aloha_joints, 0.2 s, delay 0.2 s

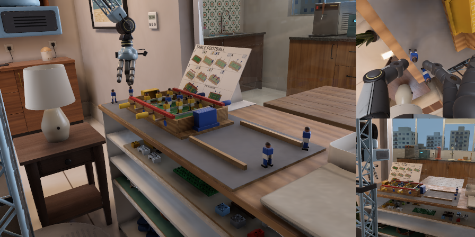R joints -66 65 -34 100 49 39 123, 562 393 110, -7 -12 -99, -49 -86 14, 31, tips 0 -29 175, 30 123 159, 0 26 178, -30 124 157. Torso joints 731. Base. Camera 53 -1098 420, 44 84 -32, 88 -48 -6
[-1.149, 1.128, -0.597, 1.752, 0.861, 0.673, 2.152, 0.21, 0.000, -0.029, 0.175, 0.030, 0.123, 0.159, 0.000, 0.026, 0.178, -0.030, 0.124, 0.157, 0.731, 0.000, 0.000, 0.000]

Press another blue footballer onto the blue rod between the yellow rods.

[-1.139, 1.151, -0.587, 1.738, 0.873, 0.666, 2.162, 0.21, 0.000, -0.029, 0.175, 0.030, 0.125, 0.156, 0.000, 0.026, 0.178, -0.030, 0.124, 0.157, 0.731, 0.000, 0.000, 0.000]
